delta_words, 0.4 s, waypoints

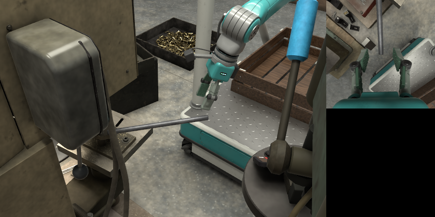R 111 573 753, -32 95 -4, -12 0 99, 53. Camera 1116, -1 63 78, 100 1 0

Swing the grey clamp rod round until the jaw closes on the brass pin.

R left 23 down 66 near 2 cw 1 tipleft 1
